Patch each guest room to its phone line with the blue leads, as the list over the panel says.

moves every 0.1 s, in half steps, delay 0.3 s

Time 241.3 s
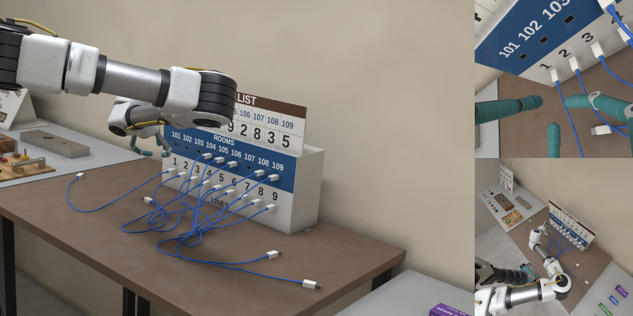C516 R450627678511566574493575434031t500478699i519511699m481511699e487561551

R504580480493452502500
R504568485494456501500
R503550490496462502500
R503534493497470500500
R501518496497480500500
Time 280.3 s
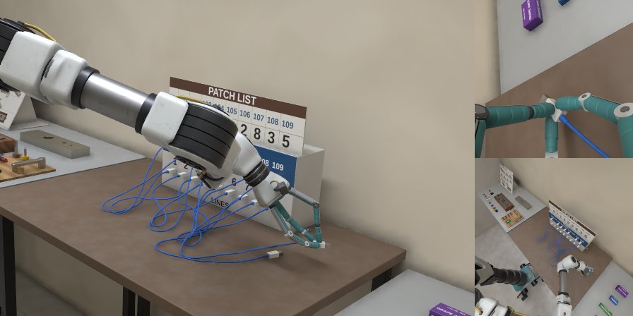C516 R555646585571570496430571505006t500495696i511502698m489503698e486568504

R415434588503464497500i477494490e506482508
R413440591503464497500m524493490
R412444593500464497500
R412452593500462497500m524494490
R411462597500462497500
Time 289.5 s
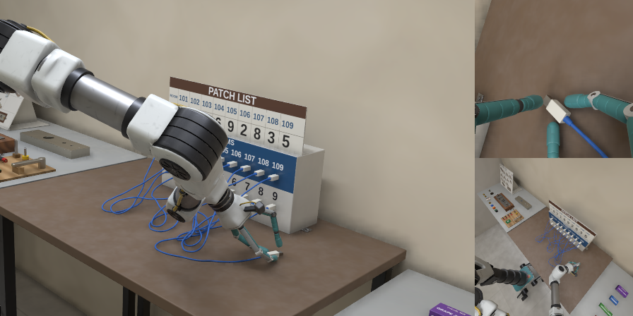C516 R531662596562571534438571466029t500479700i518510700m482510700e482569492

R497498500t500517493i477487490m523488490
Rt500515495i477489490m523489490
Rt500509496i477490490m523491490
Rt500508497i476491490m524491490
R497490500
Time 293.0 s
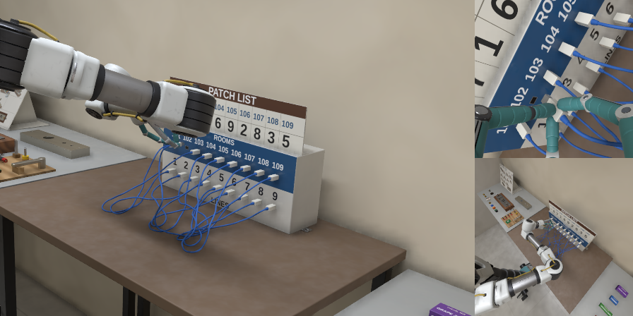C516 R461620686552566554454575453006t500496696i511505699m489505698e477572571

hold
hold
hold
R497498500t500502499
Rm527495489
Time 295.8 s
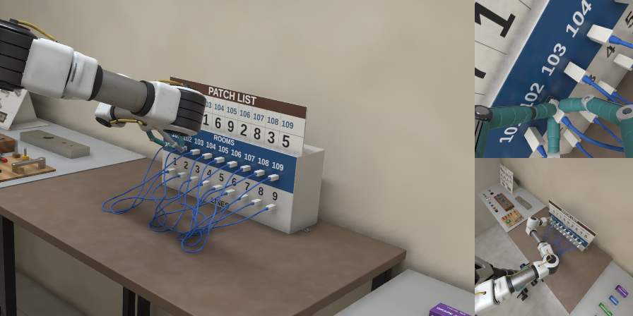C516 R466626698553564556458577452006t500497696i511507699m489506699e472574578

R517498514i460486479
R519496515i459486479m541487479
R517498514
R512500510t500515492i465478481m535479481
R499500502
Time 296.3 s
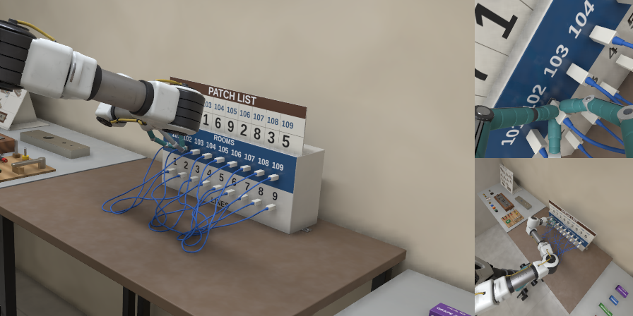C516 R466626699553564556458577452005t500500695i511508698m490507698e471574579

R491502495500500500500t500514493
R486504491t500512494i464482481m536482481
Rm536484482
Rt500515493i464486482m536486482
Ri464487482
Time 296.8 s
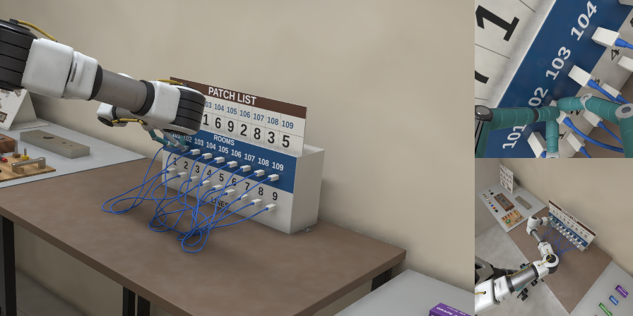C516 R467626699553564556458577452003t500501694i511504698m490504698e471574579

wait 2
R483486489t500508497i481493492m519493492
R475472480t500499500i500500501m500500501
R459446464500506500500i501501500m499501500
R449426448501516498500t500496501i502503500
R446420430501526498500t500490503i505505500m495505500e497478516
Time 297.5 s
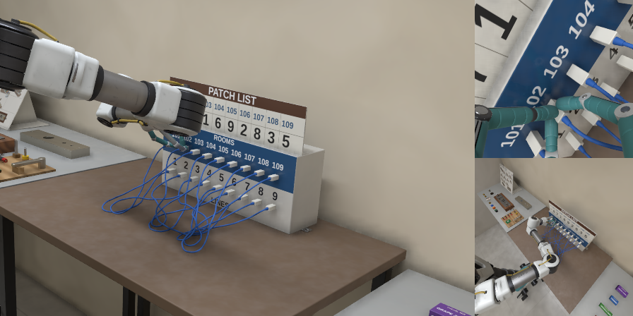C516 R467626699553564556458577452003t500499694i511503698m489503698e471574579

R448426412501532498500t500482504i509508501m490508501
R460444388501536498500t500477504i513510501m486510501
R472468369501538498500t500476503i515510501m485511501
R487492361501538498500t500479501i516510500m485510500e510524472
R494506364503538500500t500481501i515509500m485509500e526466477
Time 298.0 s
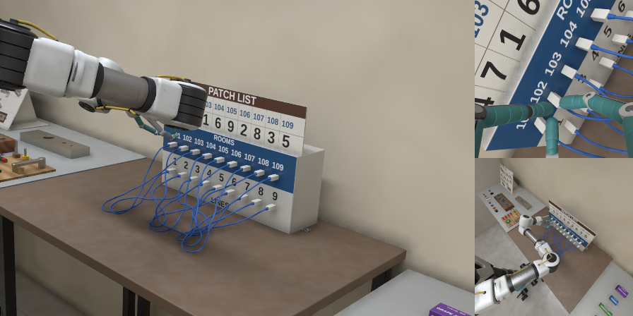C516 R458614687559563550453578458018t500489696i516507699m484507699e472571580

R500512373501536498500m490506500e535400492
R501512390501534498500e528362510
R504510413500530497500i501501500e515372517
R503508436500526500500e506400515
R500504462e500442510
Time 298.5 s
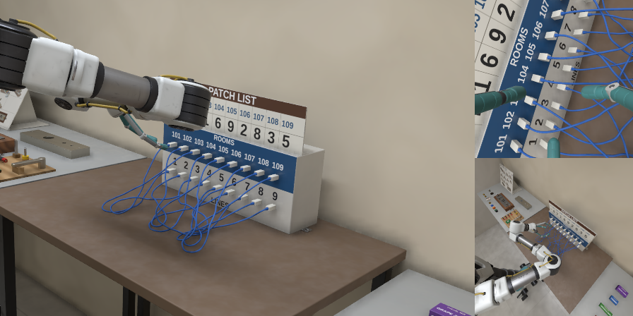C516 R456611660570562536445578472077t500455699i539522699m461522699e475568577

R500502482499510502500e498472506
hold
hold
hold
hold
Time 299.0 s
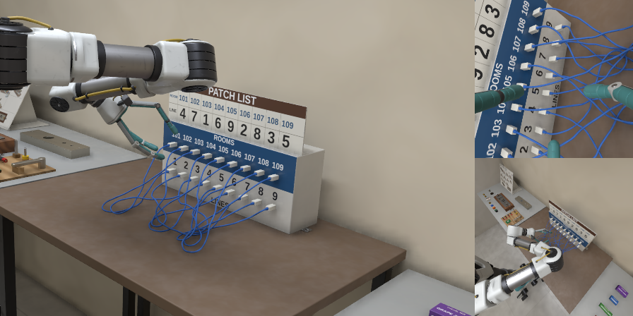C516 R457613647575561525442579482080t500454700i540523699m460523699e477549579

hold
hold
hold
hold
hold
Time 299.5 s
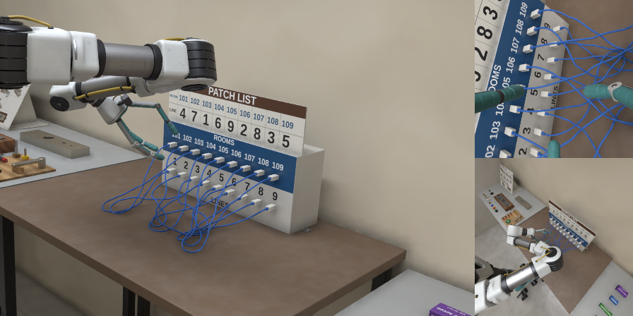C516 R457613646575561524441579482080t500454700i540523699m460523699e476549580

hold
hold
hold
hold
hold
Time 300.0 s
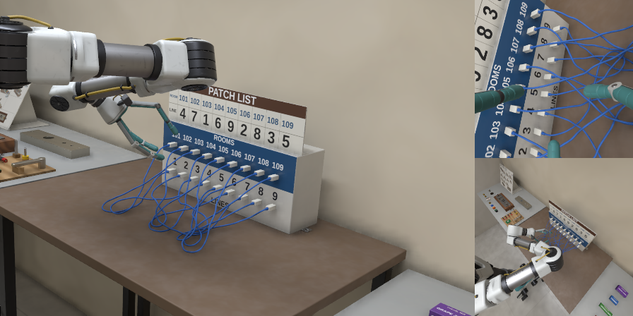C516 R457613646575562524441579482080t500454700i540523699m460523699e476549580

done
